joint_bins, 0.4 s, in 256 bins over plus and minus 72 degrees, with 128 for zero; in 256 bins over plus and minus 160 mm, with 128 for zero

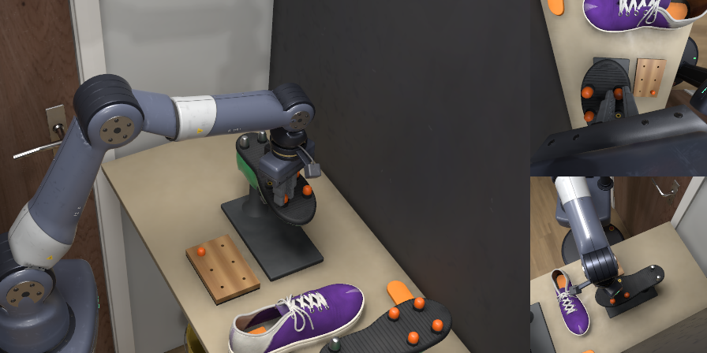R joints -19 36 63 0 80 -115, 549 171 211, 0 0 -100, -72 -69 0, 17. Torso joints 553. Camera 377 -1030 1442, 8 71 -70, 100 -7 4

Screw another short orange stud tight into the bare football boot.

128 128 128 128 128 219 0 128
